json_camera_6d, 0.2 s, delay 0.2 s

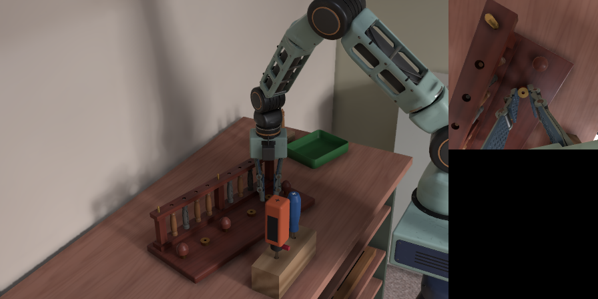R 121 117 1612, 5 88 48, 100 -1 -8, 22. Base. Camera 938, -4 -88 -48
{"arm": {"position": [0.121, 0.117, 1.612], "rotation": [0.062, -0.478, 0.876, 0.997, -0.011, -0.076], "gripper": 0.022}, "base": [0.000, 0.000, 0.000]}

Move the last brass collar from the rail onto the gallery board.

{"arm": {"position": [0.122, 0.127, 1.617], "rotation": [0.061, -0.479, 0.876, 0.997, -0.011, -0.075], "gripper": 0.036}, "base": [0.000, 0.000, 0.000]}
